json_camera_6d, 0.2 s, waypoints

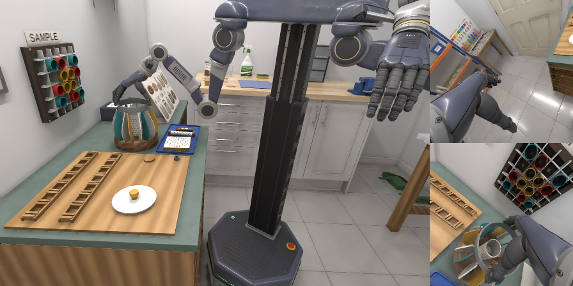R -341 -162 972, -6 92 39, -99 -1 -14, 96, tips 15 -22 118, 22 111 121, 4 113 121, -13 109 120, -28 105 102. L 328 -77 477, -5 89 45, 55 -35 76, 96, tips 15 12 123, 21 -106 124, 4 -106 125, -13 -107 122, -28 -104 102. Base. Camera 485, 5 -89 -44
{"right": {"position": [-0.341, -0.162, 0.972], "rotation": [0.124, 0.399, -0.908, -0.990, -0.009, -0.139], "gripper": 0.096, "thumb": [0.015, -0.022, 0.118], "index": [0.022, 0.111, 0.121], "middle": [0.004, 0.113, 0.121], "ring": [-0.013, 0.109, 0.120], "little": [-0.028, 0.105, 0.102]}, "left": {"position": [0.328, -0.077, 0.477], "rotation": [-0.832, -0.285, 0.476, 0.552, -0.346, 0.759], "gripper": 0.096, "thumb": [0.015, 0.012, 0.123], "index": [0.021, -0.106, 0.124], "middle": [0.004, -0.106, 0.125], "ring": [-0.013, -0.107, 0.122], "little": [-0.028, -0.104, 0.102]}, "base": [0.000, 0.000, 0.000]}

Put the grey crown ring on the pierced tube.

{"right": {"position": [-0.342, -0.158, 0.974], "rotation": [0.123, 0.400, -0.908, -0.990, -0.009, -0.138], "gripper": 0.096, "thumb": [0.013, -0.013, 0.121], "index": [0.020, 0.093, 0.126], "middle": [0.004, 0.108, 0.122], "ring": [-0.012, 0.104, 0.122], "little": [-0.028, 0.104, 0.102]}, "left": {"position": [0.328, -0.077, 0.477], "rotation": [-0.832, -0.285, 0.476, 0.552, -0.346, 0.759], "gripper": 0.096, "thumb": [0.015, 0.012, 0.123], "index": [0.021, -0.106, 0.124], "middle": [0.004, -0.106, 0.125], "ring": [-0.013, -0.107, 0.122], "little": [-0.028, -0.104, 0.102]}, "base": [0.000, 0.000, 0.000]}
